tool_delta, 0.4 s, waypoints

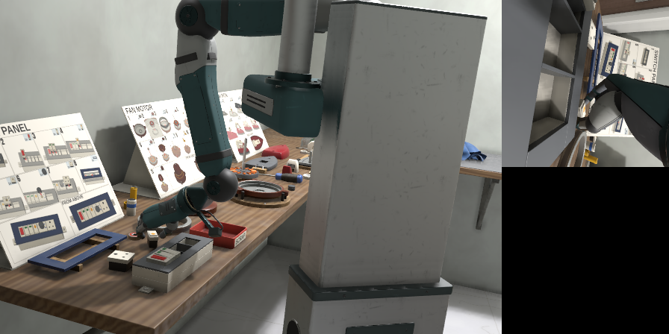R -187 476 1297, -24 72 65, -94 0 -34, 19, tips 15 23 124, 15 71 126, 6 43 73. Base. Camera 504, 2 22 98, 100 -10 0

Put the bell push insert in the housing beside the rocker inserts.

R485501485500500500504t500496500i500503500m500500501
